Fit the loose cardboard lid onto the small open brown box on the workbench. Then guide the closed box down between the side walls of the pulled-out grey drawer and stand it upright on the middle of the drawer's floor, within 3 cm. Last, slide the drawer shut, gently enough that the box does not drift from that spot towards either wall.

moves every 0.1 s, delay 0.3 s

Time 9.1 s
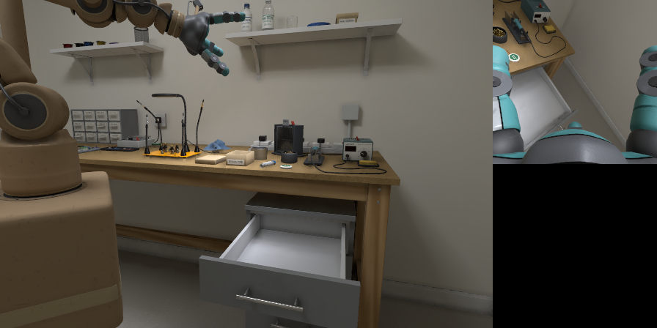C510 R486458456588532534536500407133t500420620i570540620m430540620e339422399

hold
R499501502499499500500t500504500i497498500m503498500
R498504505497497499500t500505500i496498500m504498500
R496508511495494498500i496498500m504498500
R495512516492491497500t500502501i497498501m503498501
R493515520490489496500t500512503i484491504m516491504
R492518523489488495500t500501500i499499500m501499500
R491519525488487495500t500509501i489494502m511494502
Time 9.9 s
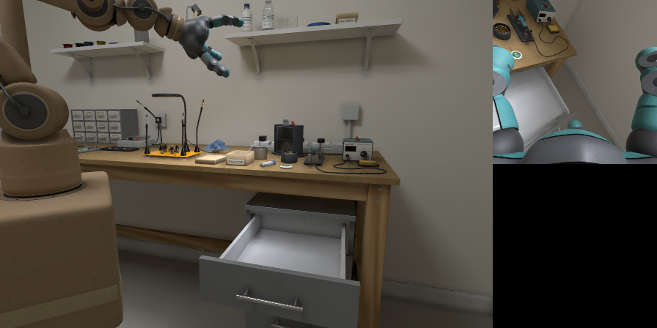C510 R485461459587532538542494409130t500424620i565538620m435538620e339422398

R491519526487487496500t500495498i506504497m494504497
R491518525487486496500
R491519525488486496500
R491519525488486495500
R491519525488487495500
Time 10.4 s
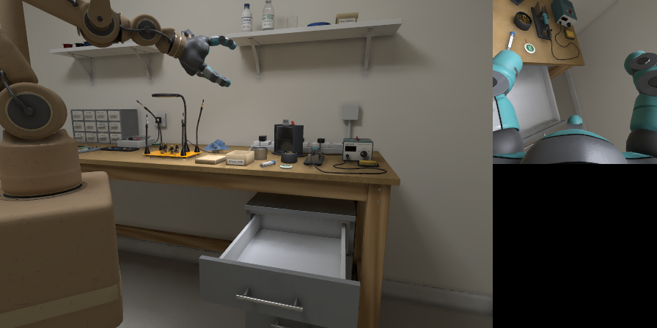C510 R481471472580534549559471425116t500430621i559534622m441534622e346419397

R491518525488487496500
R491518526487486496500
R491519525487486496500
R491519525488487496500
R491519525488487496500
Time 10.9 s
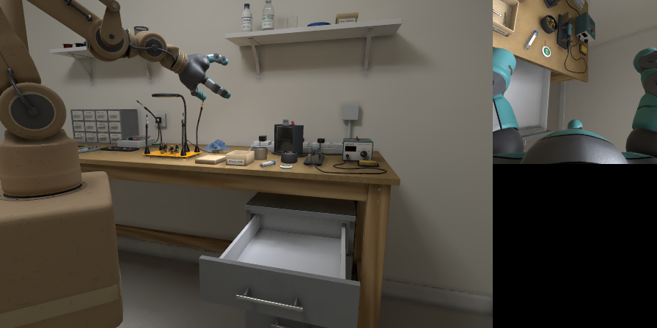C510 R476481485570539560571450450127t500426620i564537620m436537620e357414399

R492518525487486495500
R492518525487486495500
R491519525488487496500
R491519525488487496500
R491518525487487496500
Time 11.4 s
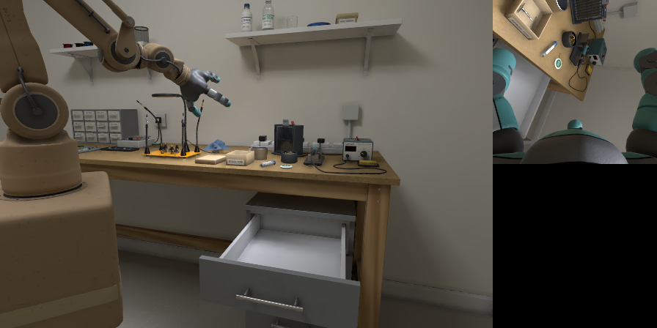C510 R471491498559548566574435481128t500426620i564537620m436537620e370411405

R491518525487486496500
R491518525488486496500
R492519525488487495500
R492519525487487495500
R491518525487487496500
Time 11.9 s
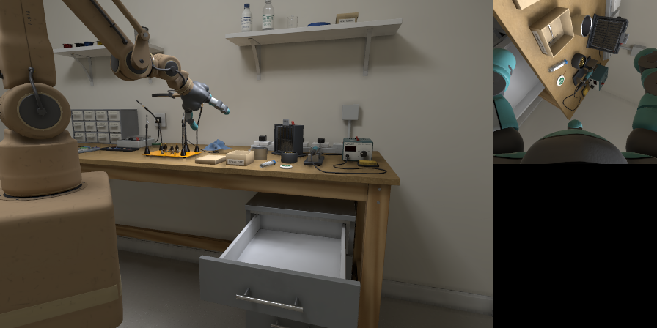C510 R466501512547558566568428515128t500426620i564537620m436537620e382409415

R491518524488487496500
R491518524488486496500
R491518525487486496500
R491518525487487495500
R491519525488487495500
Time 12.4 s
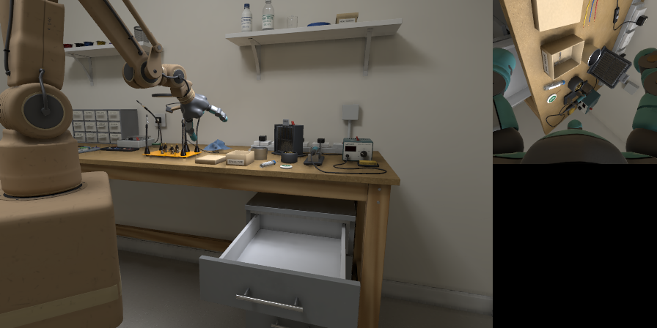C510 R461511525538569562554429546128t500426620i564537620m436537620e391410427

R492517523489488496500
R493515521489489497500
R494511516492491497500
R496507511495494498500
R498504505497497499500
